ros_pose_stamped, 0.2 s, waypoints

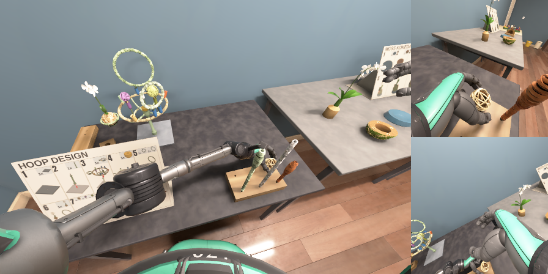R 408 -380 485, 29 79 -54, 94 -34 0, 53, tips 15 13 124, 24 81 125, 7 81 125, -10 40 66, -21 39 59. L 457 -265 82, -34 -62 -70, -88 48 0, 68, tips 15 -6 125, 24 -88 125, 7 -89 125, -10 -40 66, -21 -39 60. Base. Head 3 45. Camera 109 3 639, 66 3 -75, 4 -100 0
right_pose: {position: {x: 0.4077, y: -0.3805, z: 0.4854}, orientation: {x: -0.717, y: -0.503, z: -0.396, w: 0.275}}
right_gripper: {position: 0.0532}
right_thumb: {thumb_x: 0.0147, thumb_y: 0.0128, thumb_z: 0.1243}
right_index: {index_x: 0.0238, index_y: 0.0806, index_z: 0.1252}
right_middle: {middle_x: 0.0068, middle_y: 0.0814, middle_z: 0.1250}
right_ring: {ring_x: -0.0095, ring_y: 0.0399, ring_z: 0.0658}
right_little: {little_x: -0.0211, little_y: 0.0388, little_z: 0.0591}
left_pose: {position: {x: 0.4572, y: -0.2646, z: 0.0817}, orientation: {x: 0.470, y: -0.794, z: 0.197, w: 0.330}}
left_gripper: {position: 0.0676}
left_thumb: {thumb_x: 0.0151, thumb_y: -0.0058, thumb_z: 0.1246}
left_index: {index_x: 0.0237, index_y: -0.0882, index_z: 0.1255}
left_middle: {middle_x: 0.0066, middle_y: -0.0887, middle_z: 0.1252}
left_ring: {ring_x: -0.0097, ring_y: -0.0405, ring_z: 0.0660}
left_little: {little_x: -0.0213, little_y: -0.0390, little_z: 0.0600}
base: {forward: 0.0000, left: 0.0000, turn_left: 0.000}
head: {pan: 0.044, tilt: 0.784}

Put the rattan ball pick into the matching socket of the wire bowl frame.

right_pose: {position: {x: 0.4077, y: -0.3806, z: 0.4854}, orientation: {x: -0.721, y: -0.501, z: -0.394, w: 0.272}}
right_gripper: {position: 0.0540}
right_thumb: {thumb_x: 0.0148, thumb_y: 0.0119, thumb_z: 0.1239}
right_index: {index_x: 0.0238, index_y: 0.0807, index_z: 0.1252}
right_middle: {middle_x: 0.0068, middle_y: 0.0816, middle_z: 0.1251}
right_ring: {ring_x: -0.0096, ring_y: 0.0400, ring_z: 0.0658}
right_little: {little_x: -0.0209, little_y: 0.0387, little_z: 0.0591}
left_pose: {position: {x: 0.4574, y: -0.2646, z: 0.0814}, orientation: {x: 0.474, y: -0.793, z: 0.192, w: 0.331}}
left_gripper: {position: 0.0569}
left_thumb: {thumb_x: 0.0151, thumb_y: -0.0133, thumb_z: 0.1246}
left_index: {index_x: 0.0237, index_y: -0.0802, index_z: 0.1255}
left_middle: {middle_x: 0.0066, middle_y: -0.0802, middle_z: 0.1252}
left_ring: {ring_x: -0.0096, ring_y: -0.0405, ring_z: 0.0645}
left_little: {little_x: -0.0211, little_y: -0.0390, little_z: 0.0601}
base: {forward: 0.0002, left: -0.0002, turn_left: 0.000}
head: {pan: 0.045, tilt: 0.782}
